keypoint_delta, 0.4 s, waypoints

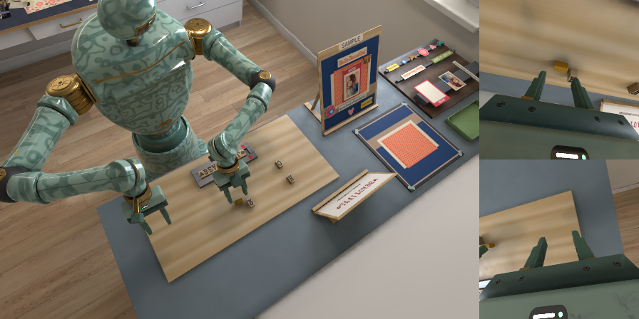R -218 780 188, 23 90 -38, -87 0 -50, 50. L 19 845 308, 23 89 -39, 86 0 51, 50. Base. Camera 913, 3 88 47, 100 -3 0

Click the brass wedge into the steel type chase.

R499501500 L501514501490499492510500505 B500500501
